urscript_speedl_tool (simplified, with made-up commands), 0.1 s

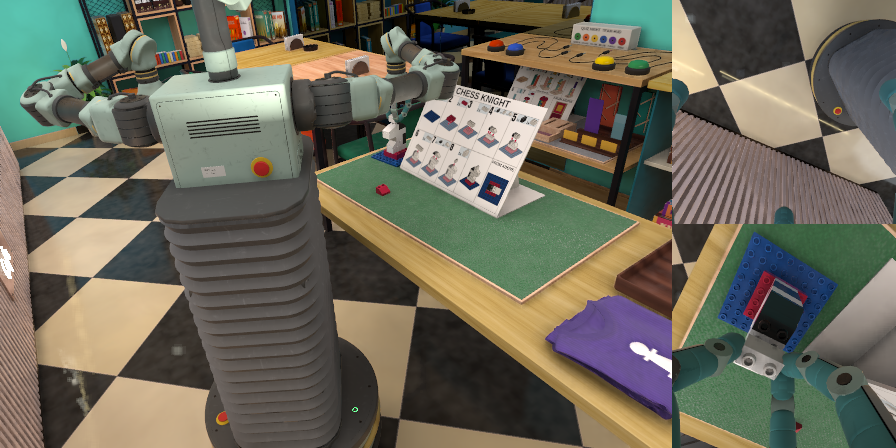R 153 543 1521, 0 100 0, 63 0 -78, 17, tips 0 -39 146, 4 2 146, -5 2 146. L -555 450 1329, 0 100 0, 100 0 0, 142, tips 0 82 147, 71 -41 147, -71 -41 147. Base. Camera 702, -5 52 85, 100 10 0

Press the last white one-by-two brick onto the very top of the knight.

right: speedl(in_tool([0.001, 0.004, 0.010, 0.01, 0.05, -0.05]), a=5)
right: rq_move(194)
right: set_thumb([0.000, 0.000, 0.000])
right: set_index([0.000, 0.000, 0.000])
right: set_middle([0.000, 0.000, 0.000])
left: speedl(in_tool([0.000, 0.000, 0.000, 0.00, 0.00, 0.00]), a=5)
left: rq_move(0)
left: set_thumb([0.000, 0.000, 0.000])
left: set_index([0.000, 0.000, 0.000])
left: set_middle([0.000, 0.000, 0.000])
set_base([0.000, 0.000, 0.00])
